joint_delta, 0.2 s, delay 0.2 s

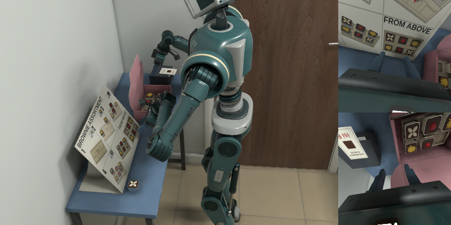R joints 5 26 -5 125 27 -101 11, 424 -265 154, 40 6 -92, -15 99 0, 52. L joints 31 39 -79 128 -3 -93 -93, 371 132 99, 64 9 -76, 14 -99 0, 52. Torso joints 493. Base. Camera -200 1413 1273, 25 -74 -62, -96 -27 -6

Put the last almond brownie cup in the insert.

R502499499496500501499500 L501498501497505501498500 B427515500
